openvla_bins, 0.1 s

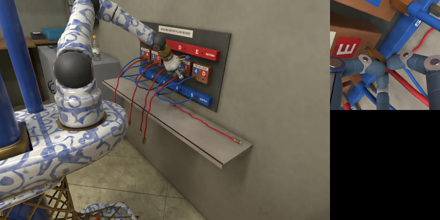R 88 -192 1093, 47 48 74, -60 79 -14, 6, tips 0 -8 128, 12 4 134, -11 2 134. Base. Camera 1314, 4 -89 -46

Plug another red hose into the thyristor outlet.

128 128 128 129 129 126 0 128 128 128 128 128 128 128 128 128 128 128 128
